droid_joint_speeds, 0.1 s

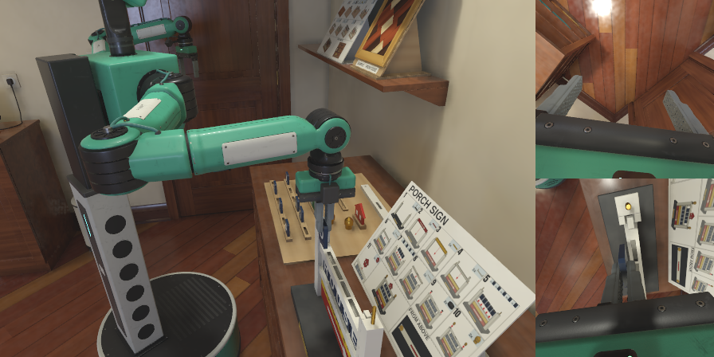R joints 92 136 -90 108 -91 92 -82, 120 -731 282, 0 0 -100, 82 -57 0, 7. L joints 128 69 -110 114 108 -99 44, 477 375 434, 0 0 -100, 0 100 0, 110. Torso joints 669. Base. Camera -369 -1130 705, 58 68 -44, 74 -67 -5

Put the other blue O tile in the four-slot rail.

[0.00, -0.11, -0.15, -0.16, -0.04, -0.14, -0.05, 1.00, 0.02, 0.00, 0.01, -0.01, 0.02, -0.02, 0.00, 0.00, -0.011, 0.000, 0.000, 0.00]
